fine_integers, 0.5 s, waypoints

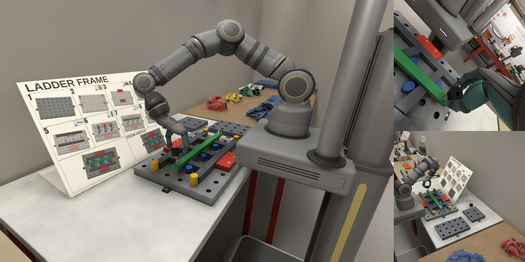R 330 273 89, 0 0 -100, -100 0 0, 28, tips 13 18 104, 20 58 105, 5 59 106. Base. Camera -10 747 388, 46 -81 -37, -86 -51 3
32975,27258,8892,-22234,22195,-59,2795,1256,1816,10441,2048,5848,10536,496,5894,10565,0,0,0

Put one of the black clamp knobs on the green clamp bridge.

33051,26982,7738,-22243,22205,67,1283,1351,3157,10140,1936,5145,10362,495,5193,10360,2,-24,0
